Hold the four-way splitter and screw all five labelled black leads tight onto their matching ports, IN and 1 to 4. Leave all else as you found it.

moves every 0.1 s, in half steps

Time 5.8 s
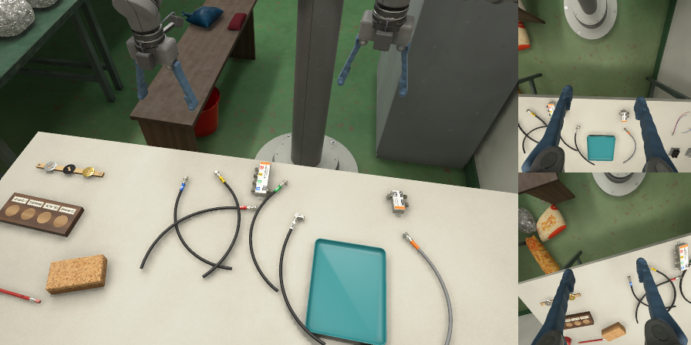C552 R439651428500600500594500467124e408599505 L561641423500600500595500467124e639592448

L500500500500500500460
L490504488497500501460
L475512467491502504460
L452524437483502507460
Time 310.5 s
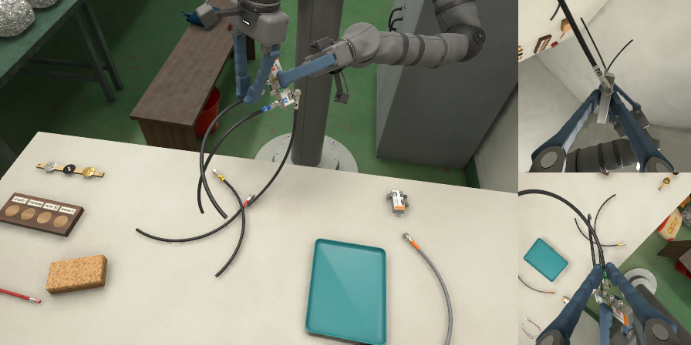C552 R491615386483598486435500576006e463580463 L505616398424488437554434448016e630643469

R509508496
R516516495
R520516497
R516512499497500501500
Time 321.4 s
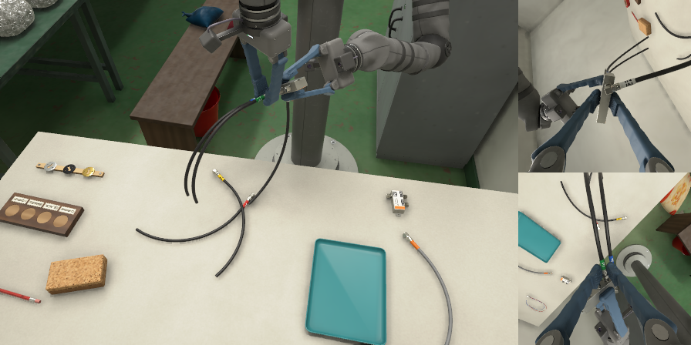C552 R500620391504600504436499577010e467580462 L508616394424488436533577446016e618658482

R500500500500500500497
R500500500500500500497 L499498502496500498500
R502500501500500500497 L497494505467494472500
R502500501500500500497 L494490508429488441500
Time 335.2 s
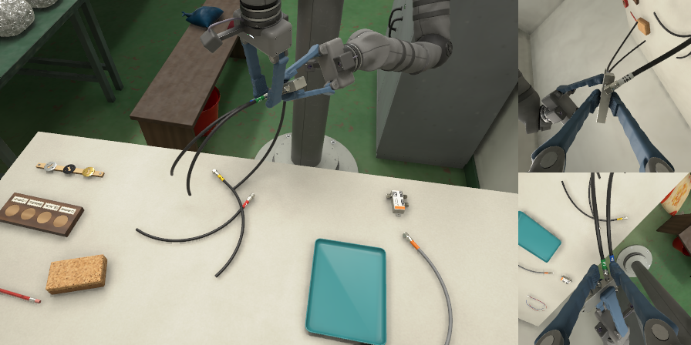C552 R500620391504600504436500577021e467580462 L508616394424488436534577445016e618658482

hold
hold
hold
hold
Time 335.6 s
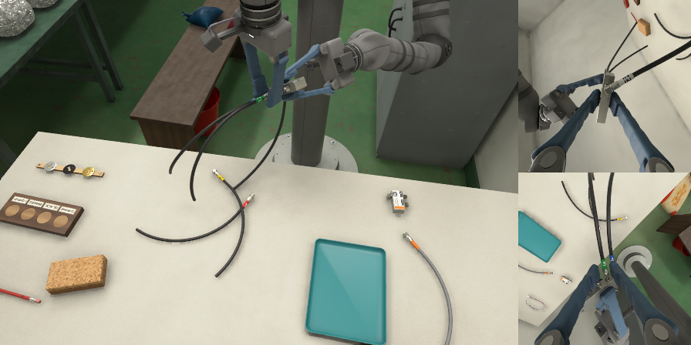C552 R500619391504600504436499577021e467580462 L508616394424488436534577446016e618658482

R500502500498500499486
hold
hold
hold
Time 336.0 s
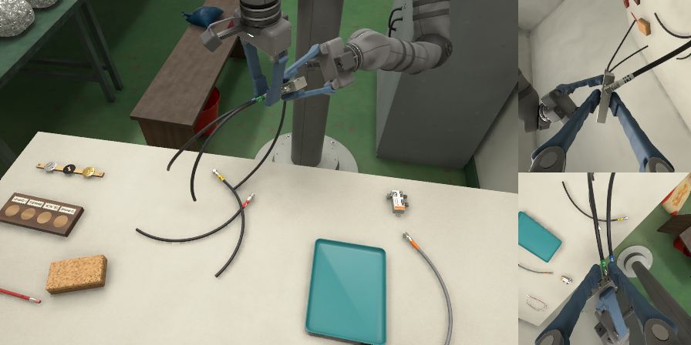C552 R500620391504600503436500577011e467580462 L508616393424488436534577446016e618658482

hold
L499500502499500502500
hold
R500500500500500500497
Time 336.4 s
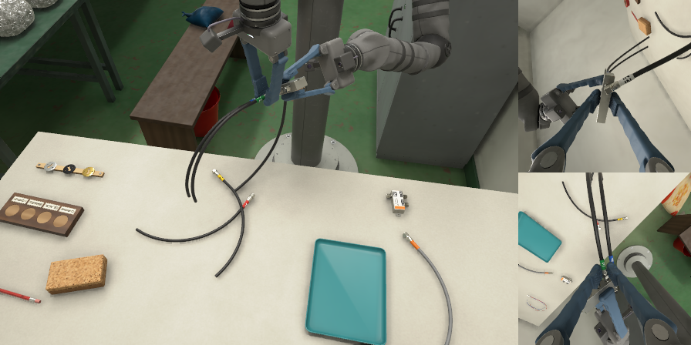C552 R500620391504600503436500577010e466580462 L508616393424488436533577446016e618658482

R500500500500500500497 L498498504485498490500
R502500501500500500497 L495492509452492462500
R502500501500500500497 L494490512417486430500
L490490515390482407500
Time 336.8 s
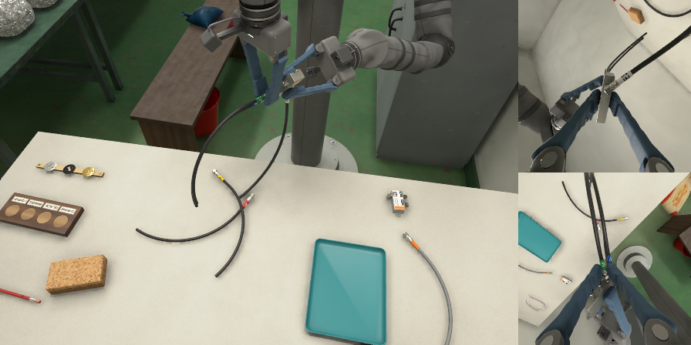C552 R500620391504600503435500576010e466580462 L508615394425487435550553432016e619657481

L489492517378480396500
L486498518373480394500
L487502516371480393500
L486506513372482391500e548430442
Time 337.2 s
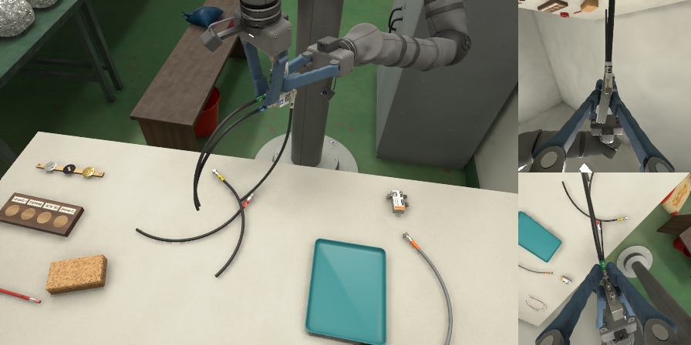C552 R501620391504600503436500577010e466580462 L506615397425487436565470430016e625650474

L490508511388484404500e544430446
L494506508422490433500
L498502504456494464500
hold
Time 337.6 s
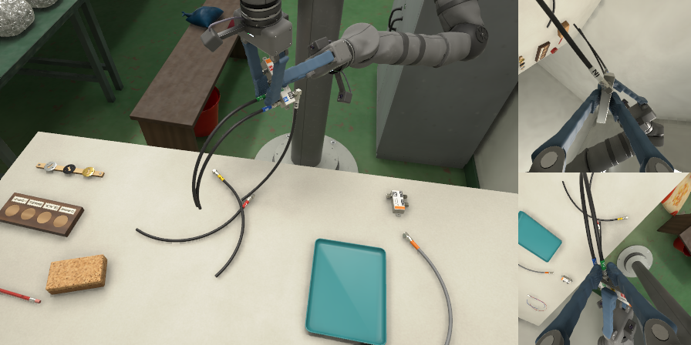C552 R501619391504600503436500577010e467580462 L504616398424487437549425456016e631642468

hold
R498502499500500500497 L500498500
R498502499500500500497
R498502499500500500497
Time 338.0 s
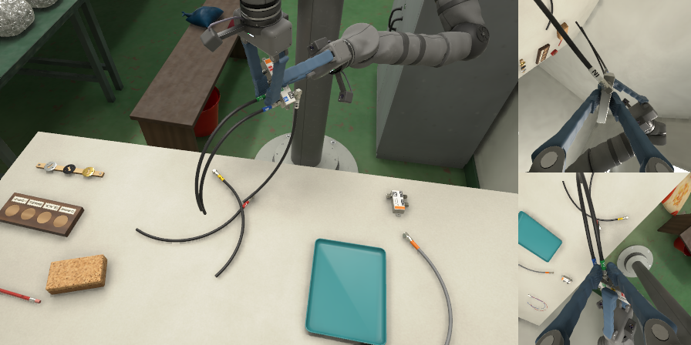C552 R501619391504600503436500577010e466580462 L504616398424487437548423457016e631641467

R499502502502500501497
R499502502502500501497
R500502500502500501497
R500502500500500500497
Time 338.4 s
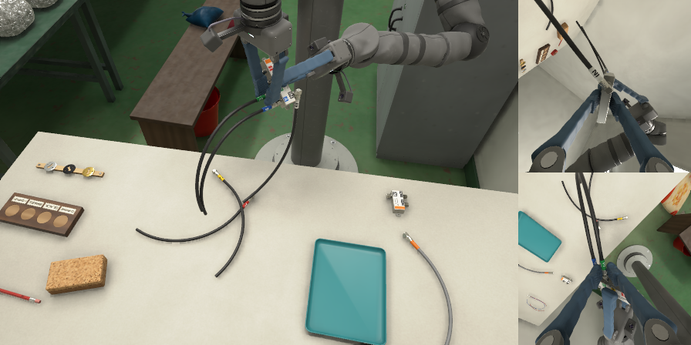C552 R501619391504600503436500577010e467580462 L504616398424487437548424457016e631641467

R498502499500500500497
R498502499500500500497
R497502501500500500497 L500498500
R500502500500500500497
R499502502500500500497
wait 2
R500502500500498500511
